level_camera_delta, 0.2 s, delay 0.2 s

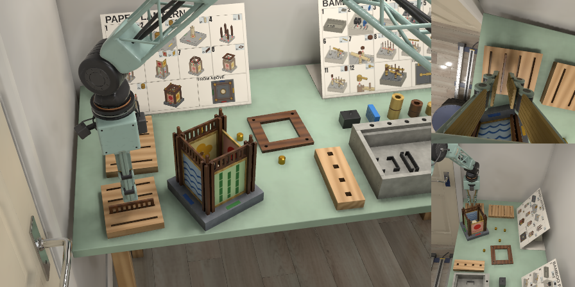R -212 925 896, 1 100 0, -24 1 97, 21. Base. Camera 1019, -1 66 75, 100 1 0

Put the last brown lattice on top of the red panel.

R500503500501500502500 B500500500
